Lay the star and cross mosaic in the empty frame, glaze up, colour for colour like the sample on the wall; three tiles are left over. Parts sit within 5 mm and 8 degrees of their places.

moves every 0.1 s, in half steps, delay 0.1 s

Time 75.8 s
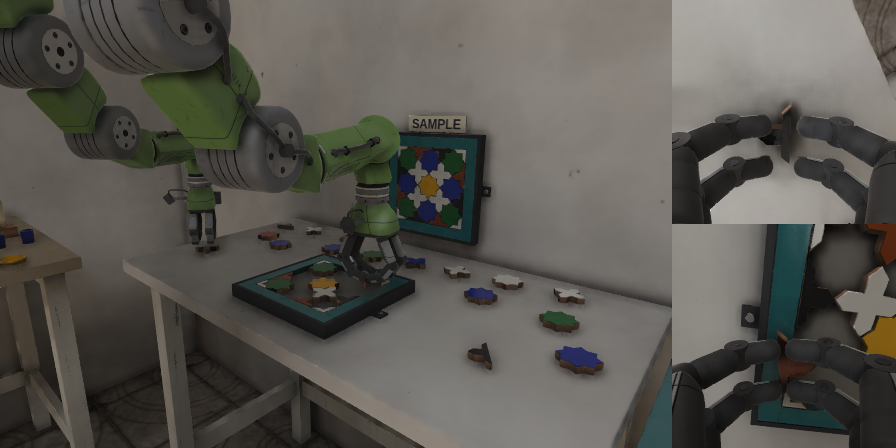C514 R514579448500600500423500564003t518490630i518509630m482509631r482490631e475510381 L412584529500600500481500598017t518516630i518483630m482484630r482516630e394509454

R496510510502520501500
hold
R501498496501500498500
hold
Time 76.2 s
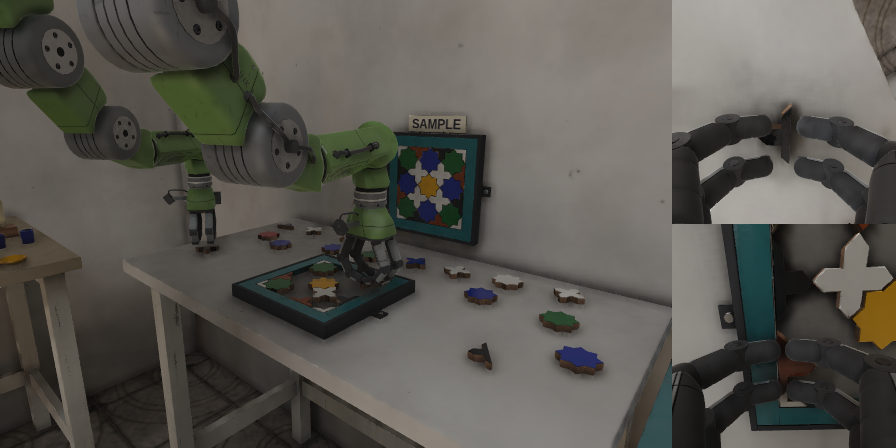C514 R514580449500600500427500568003t518490630i518509630m482509631r482490631e476510382 L412584528500600500481500598017t518516630i518483630m482484630r482516630e394509454

hold
hold
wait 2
R501500496
hold
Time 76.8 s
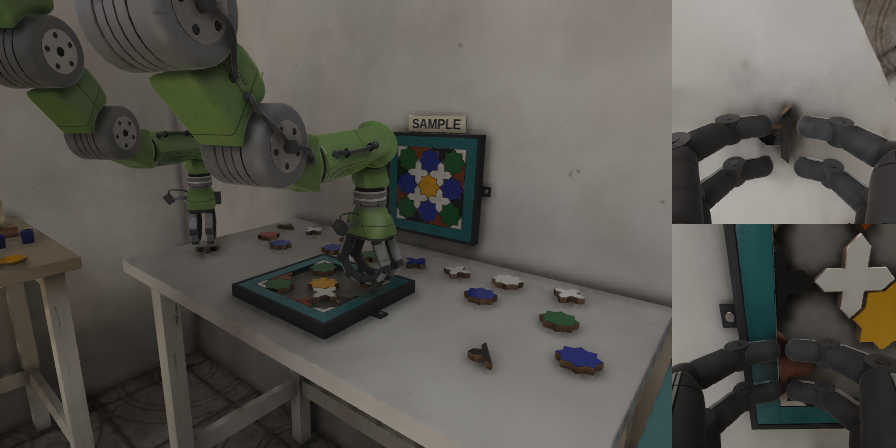C514 R514580449500600500426500568003t518490630i518509630m482509631r482490631e476510382 L412584529500600500481500598017t518516630i518483630m482484630r482516630e394509454

hold
R500498497
hold
R500500497 L501500498
R498502499 L503504500
R496504499 L504506501
R496506499 L504508501
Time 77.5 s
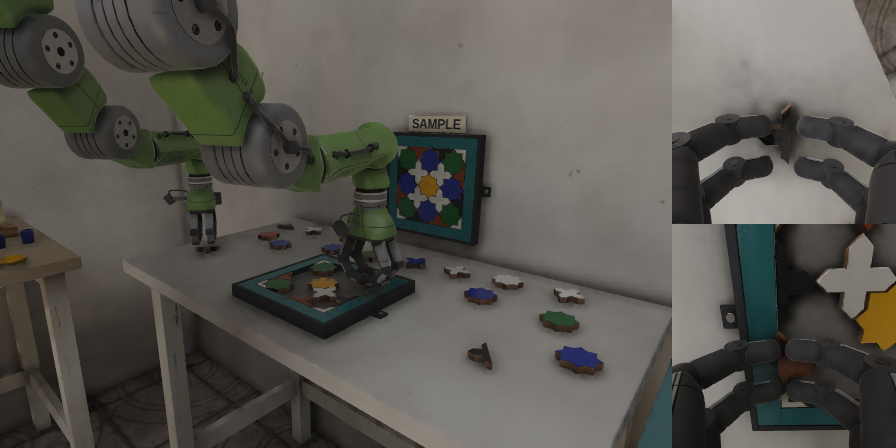C514 R514580449500600500427500568003t518490630i518509630m482509631r482490631e476510382 L413585529500600500481500598017t518516630i518483630m482484630r482516630e394509455

R498510499 L503508500
R500510497 L501508498
R501510496 L500506497
R501508496 L500506497
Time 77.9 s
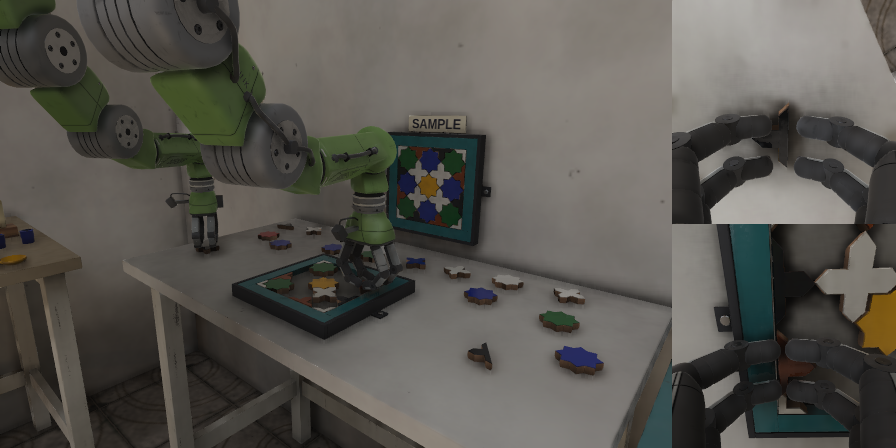C514 R514583449500600500426500568003t518490630i518509630m482509631r482490631e476510382 L413587529500600500481500598017t518516630i518483630m482484630r482516630e394509456

R503508497 L500504497
Rt500504498m500490493r500512492 L500502497
hold
hold
